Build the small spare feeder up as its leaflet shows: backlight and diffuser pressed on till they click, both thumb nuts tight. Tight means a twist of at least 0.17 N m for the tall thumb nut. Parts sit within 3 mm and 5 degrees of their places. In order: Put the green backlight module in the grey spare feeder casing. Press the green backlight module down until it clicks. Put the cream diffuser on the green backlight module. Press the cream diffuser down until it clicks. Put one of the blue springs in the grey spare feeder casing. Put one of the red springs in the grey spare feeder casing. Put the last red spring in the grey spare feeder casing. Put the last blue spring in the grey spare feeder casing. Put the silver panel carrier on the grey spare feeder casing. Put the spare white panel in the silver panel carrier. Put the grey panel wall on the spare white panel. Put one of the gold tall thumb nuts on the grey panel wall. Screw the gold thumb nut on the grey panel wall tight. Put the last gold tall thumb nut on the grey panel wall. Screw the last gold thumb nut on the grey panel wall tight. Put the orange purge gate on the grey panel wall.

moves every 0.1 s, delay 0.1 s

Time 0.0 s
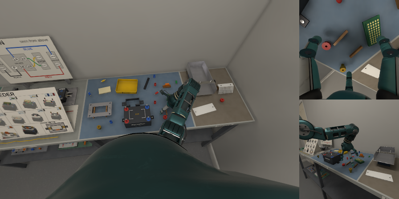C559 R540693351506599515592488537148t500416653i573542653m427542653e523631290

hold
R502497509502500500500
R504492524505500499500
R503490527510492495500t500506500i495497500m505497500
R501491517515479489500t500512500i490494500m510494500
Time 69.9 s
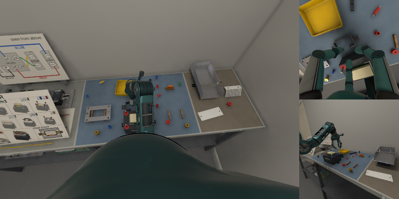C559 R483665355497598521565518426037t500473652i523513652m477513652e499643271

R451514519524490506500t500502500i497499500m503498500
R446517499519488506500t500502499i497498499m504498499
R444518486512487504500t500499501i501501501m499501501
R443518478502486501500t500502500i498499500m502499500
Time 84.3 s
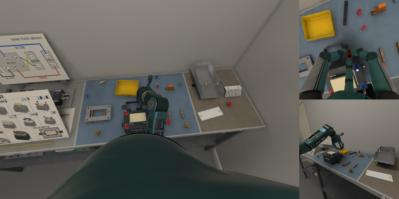C559 R496665351499589546574532441011t500486652i512507652m488507652e502647254

R453494478485486498500
R461497481475488495500
R467499483470490492500
R474501485471492492500
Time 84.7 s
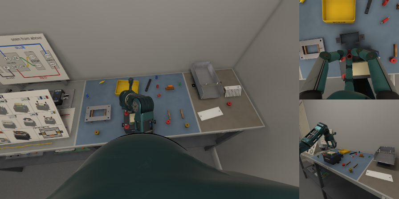C559 R476662341494595532585522452011t500486652i512507652m488507652e499646258

R485500491481495495500
R495499496492498498500
hold
hold
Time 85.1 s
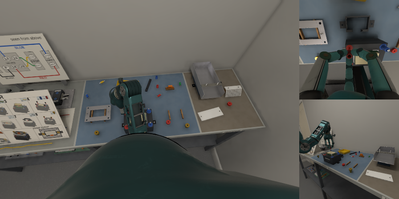C559 R470663336500600505590502456011t500486652i512507652m488507652e496643271

R501502497
R501505495
R500506496
R500506498
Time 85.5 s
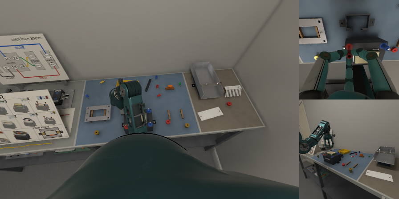C559 R470664334500600505590502456011t500486652i512507652m488507652e496643270

R500506499
R500506500
R500504501
hold
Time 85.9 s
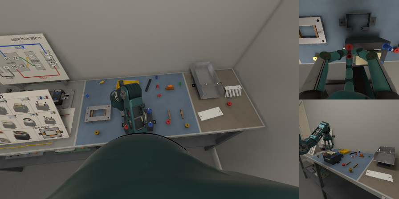C559 R470666334500600505590502456011t500486652i512507652m488507652e496644269

hold
hold
R500506499
R500512500
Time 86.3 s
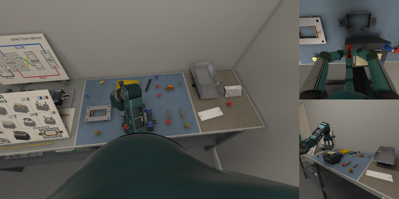C559 R470666334500600505590502456011t500486652i513507652m488507652e496644269

R500516500t500504499i493495496m505497498
R500515500t500503499i494496497m504498498
R500510499t500501499i498499499m501499499
Rt500500499i501500500m499500500
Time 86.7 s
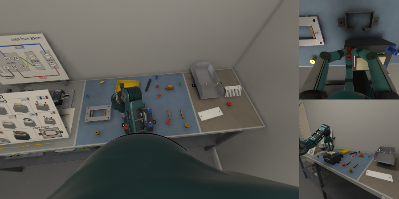C559 R470672334500600505590502456011t500486652i513507652m488507652e497645266

Rt500499500i501501500m499501500
Rt500498500i501501500m498501500
Rt500497500i502501500m498501500
Rt500494500i505503500m495503500
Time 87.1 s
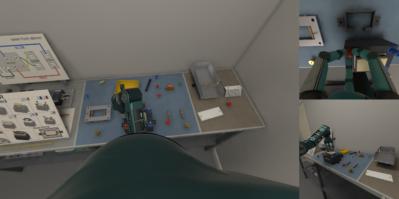C559 R470673334500600505590502456015t500484652i514508653m487508652e497645265

Rm495503500
hold
hold
hold
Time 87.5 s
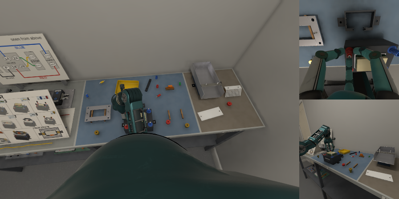C559 R470673334500600505590502456026t500479652i519511653m482510652e497645265

hold
R500484500
R501471503502501501500t500497500i502501499m497501500
R507473518512506504500
R515486534523511508500
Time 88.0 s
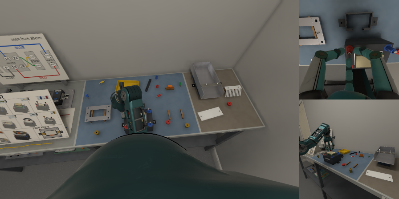C559 R470667335500600506590503456028t500478652i520511653m481511652e496644268

R522496544529514510500i501500500
R526501548531515510500
R531503550531516510500
R535504551531516509500
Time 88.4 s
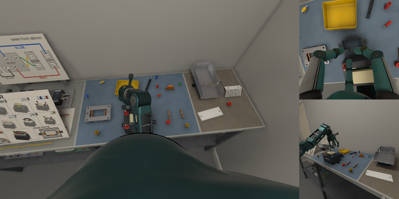C559 R477663352492591542578532447032t500475652i521512652m479512652e499646260

R539505551528516508500
R542505550523516507500
R546504548517516506500
R549505545513516505500
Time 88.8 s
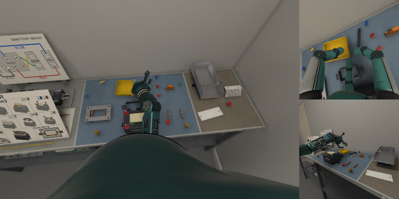C559 R493664374495567574561560449032t500475652i521512652m479512652e501647257

R551504543508515505500
R549503538504514504500
R532501525501509502500
hold
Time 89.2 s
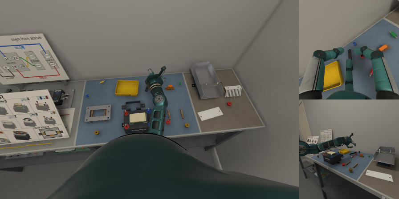C559 R513665392506558581545571446032t500475652i521512652m479512652e505644270

R501501500500501500500
hold
hold
hold
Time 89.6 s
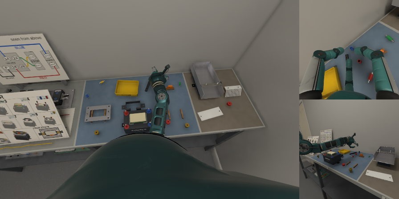C559 R516665394509558581543571445032t500475652i521512652m479512652e506643273

hold
hold
R499500501
hold
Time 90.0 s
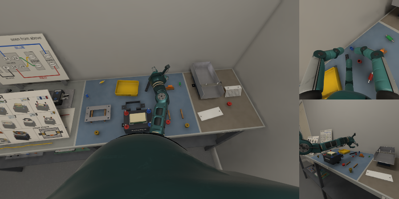C559 R516666394509558581543571445032t500475652i521512652m479512652e506643272

hold
R500500500
hold
R500502500
R500509500e500509500
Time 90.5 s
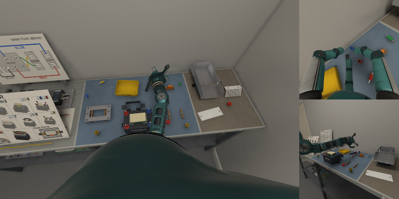C559 R516666394509558581543571445032t500475652i521512652m479512652e506643273

R500517500e500518500
R500524500e500523500
R500524500e500522500
R500522500e500522500
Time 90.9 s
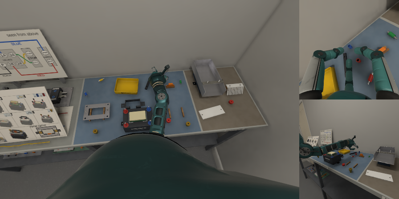C559 R516666394509558581543571445032t500475652i521512652m479512652e506642273

R500514500e500518500
hold
R500500500
hold
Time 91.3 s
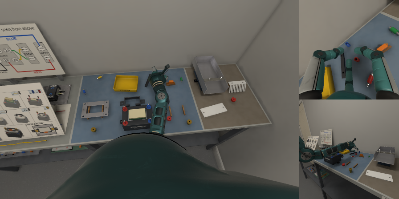C559 R516665394509558581543571445032t500475652i521512652m479512652e506643273

hold
hold
R499500500493499501500
R499501500487499502500
R501500500483500502500
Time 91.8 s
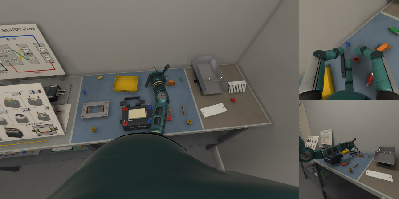C559 R516666394508560579543570443032t500475652i521512652m479512652e506643273

R501502500479500502500
R501502502473500503500
R501503502468500503500
R501503503466501503500
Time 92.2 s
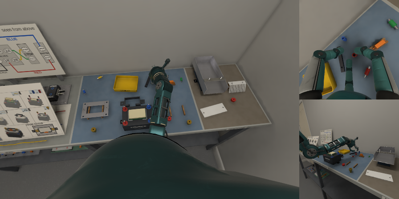C559 R516667394505581558542551425032t500475652i521512652m479512652e508639283

R501503503466501503500
R500504503469500503500
R500503502473500503500
R500502500483500502500
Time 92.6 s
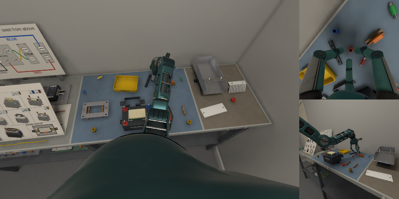C559 R516669394502599515539513409032t500475652i521512652m479512652e511623304

hold
hold
hold
hold
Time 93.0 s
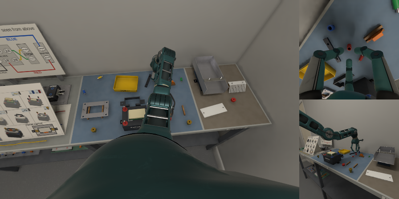C559 R516670393500600500539500408032t500475652i521512652m479512652e512615312

R499510502
R499520503
R499524502
R500521501
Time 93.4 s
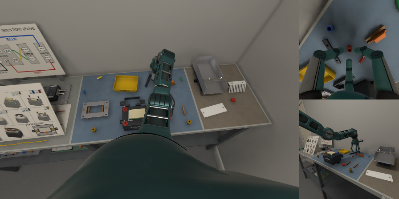C559 R516674394500600500539500408032t500475652i521512652m479512652e512614312

R500513500
R500505500500500499500
R500500500
R500500500500500500500t500502500i499499500m502499500
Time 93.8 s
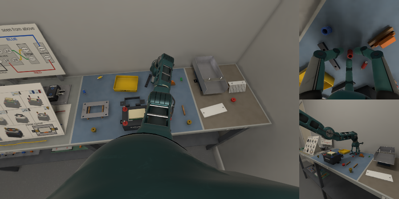C559 R516679394500600500539500408032t500475652i521512652m479512652e512613313

Rt500504500i497498500m503498500
Rm503498500
Rt500504500i497498500m504498500
Rt500504500i497498500m504498500
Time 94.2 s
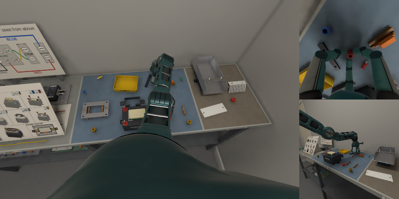C559 R516679394500600500539500408026t500479652i519511652m481511652e512613313

Rt500504500i497498500m504498500
Rt500504500i496498500m504498500
Rt500504500i496498500m504498500
Rt500504500i496498500m504498500
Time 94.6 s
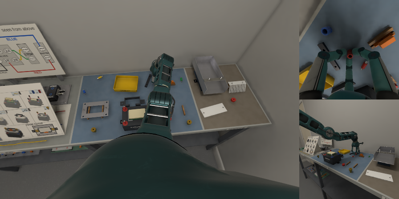C559 R516679394500600500539500408017t500484652i515509652m486508652e512613313

Rt500504500i496498500m504498500
R500499500t500501500i498499499m502499499
R500495500t500503497i494496496m506496496
R500489500t500504497i493496496m507496496
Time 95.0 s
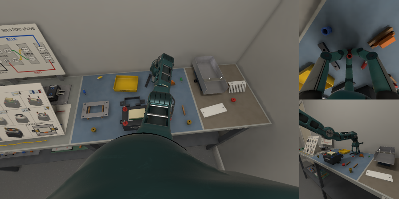C559 R516679394500600500539500408013t500486653i514508653m487507653e512613313

R500479500
R500473499
R500480499
R500492500
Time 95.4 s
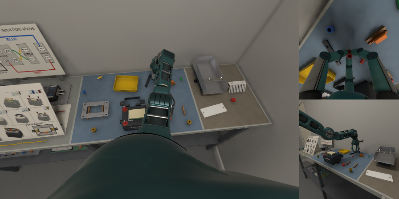C559 R516672394500600500539500408011t500487651i513507652m488507652e512614312

hold
hold
R500496499508500499500
R500492498517500498500
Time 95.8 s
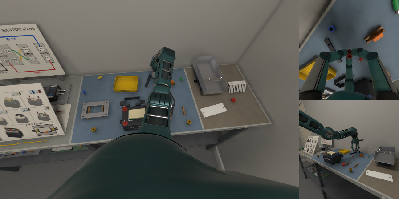C559 R516670394500600500539500408011t500487651i513507652m488507652e512614313

R499494496524500498500
R499497497527500498500
R499501497528500497500
R500501498528500497500
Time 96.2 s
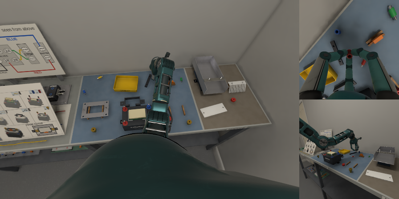C559 R516667394503595530540526412011t500487651i513507652m488507652e510629298

R500502498529500498500
R500502497528500498500
R501502497524500498500
R501502498520500498500
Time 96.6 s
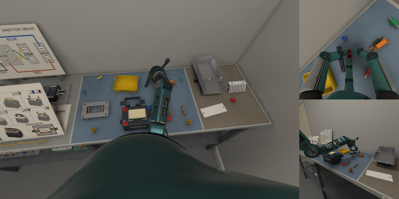C559 R515667394506576564542557429011t500486651i513507652m488507652e507640280

R501502499517500498500
R501503499512501498500
R501501500506501499500
hold
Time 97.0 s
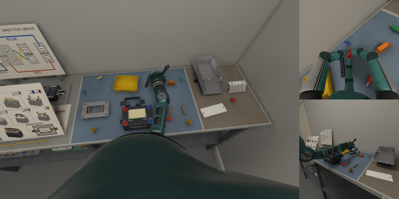C559 R516668394508559580543571444011t500486651i513507652m488507652e506643273

R500499500501500500500
hold
hold
hold
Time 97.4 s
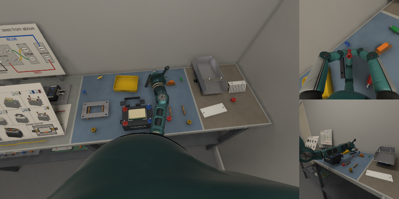C559 R516667394509557582543572445011t500486651i513507652m488507652e506643273

hold
hold
hold
R500499499
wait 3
R500498500
R500492500i494495497e500492500
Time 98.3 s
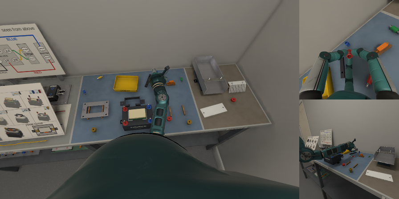C559 R516667394509557582543572445011t500486651i513507652m488507652e506643272

R500484500i494495497e500483501
R500477500i494495497e500477500
R500472500i494495497e500477500
R500473500i494495497e500478500
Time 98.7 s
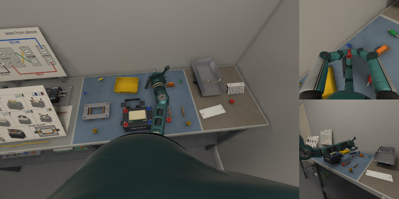C559 R516667394509557582543572445011t500486651i513507652m488507652e506643272

R499476500i494495497e500479500
R499479500i494495496e500479500
R500480500i494495496e500479500
R500481500i494495497e500479500
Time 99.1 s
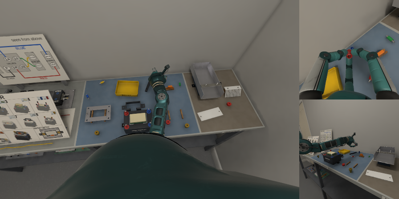C559 R516665394508557582543572445011t500486651i513507652m488507652e506643272

R500484500i495495497e500479500
Ri495495497e500485500
Rt500503499i494495497m505496497
Ri494495497m505496497
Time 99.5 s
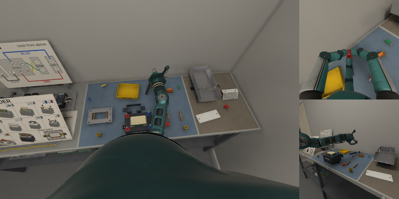C559 R516667394509557582543572445011t500486652i513507652m488507652e506643273

Ri494495497m505496497
Ri495495497m505496497
R498499498i495495497m505496497
R483500484499498502500i495495496m505496497
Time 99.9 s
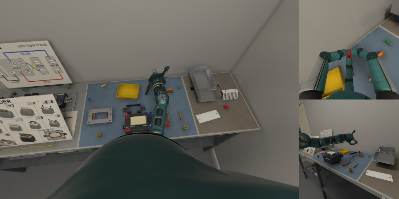C559 R516668394509557582543572445011t500486652i513507652m488507652e506643272

R465501466499495503500t500504498i495495496m505496497
R456502455497494504500i495495497m505496497
R455501452495493504500i495495497m505496497
R458502451492493503500i495495497m505496497
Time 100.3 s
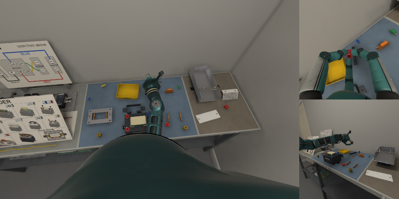C559 R504668382502559581544572446011t500486652i513507651m488507652e502646261

R461503449489493503500i495494497m505496497
R465502448484493502500i495494497m505496497
R467502446480493501500i495494497m505496497
R471502444476494499500i495494497m505496497
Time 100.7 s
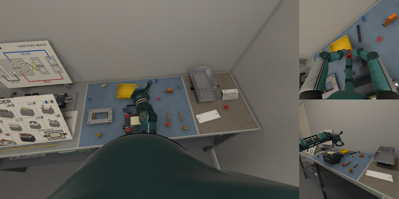C559 R487669361492571570547565440011t500486652i513507652m488507652e500647244

R474503443472494498500i495494497m505496497
R478503443469494496500i495494497m505496497
R481503443467494493500i495494497m505496497
R486503444467495491500i495495497m505496497
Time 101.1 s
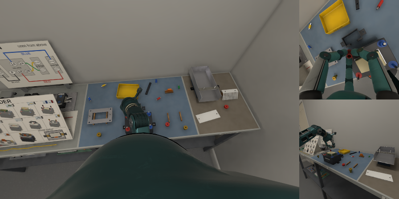C559 R476671337490591539554538425011t500486652i513507652m488507652e502647240

R489503447468495490500i495495497m505496497
R493502464478496493500i495495497m505496497
R497500485489498497500i495494497m505496497
Ri495494497m505496497
